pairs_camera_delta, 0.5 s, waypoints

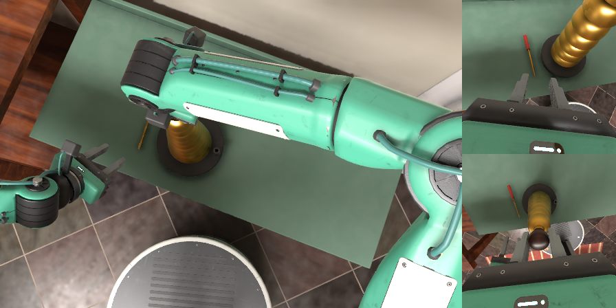R -100 -74 759, -1 14 99, 94 34 -4, 33. L -260 5 933, 40 -38 83, 78 63 -8, 38. Base. Camera 1081, 1 -14 -99

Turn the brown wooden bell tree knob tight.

R: position x=+2 y=+0 z=+0 rotation rx=-1.0 ry=+9.2 rz=+62.6 grip=-10 | L: position x=+1 y=+0 z=+0 | base forward=+0 left=+0 turn_left=+0.0
